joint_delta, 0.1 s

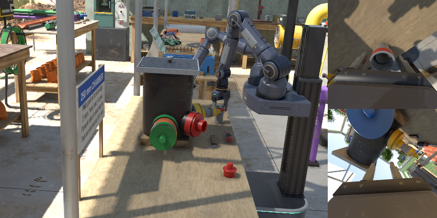R joints 19 68 5 84 63 77 -11, 506 -46 866, 0 100 0, -77 0 -64, 43. L joints -49 63 -17 118 -1 12 -4, 310 -4 738, 0 1 -100, -71 -70 0, 88. Torso joints 495. Base. Camera 535 2188 1420, 4 -95 -30, -100 -6 4

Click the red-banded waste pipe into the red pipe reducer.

L501499500499499502499460 B500500500
